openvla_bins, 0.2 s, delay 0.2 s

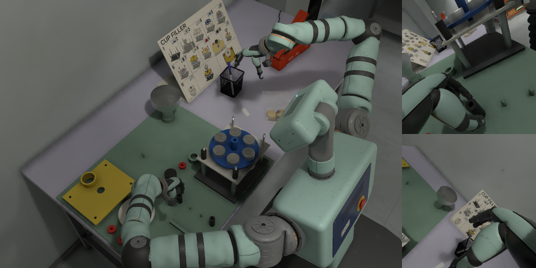R 161 -216 1328, 1 63 78, -78 -47 40, 81, tips 13 -10 103, 18 89 104, 3 90 105. L -76 218 1372, 25 68 69, -40 72 -57, 20, tips 12 -16 105, 13 -62 105, 6 -36 62. Base. Camera 1993, -1 -63 -78

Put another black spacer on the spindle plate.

128 128 128 128 128 128 255 128 128 128 128 128 128 128 128 128 128 128 128 128 128 128 29 128 126 128 128 130 128 128 128 128 128 128 128
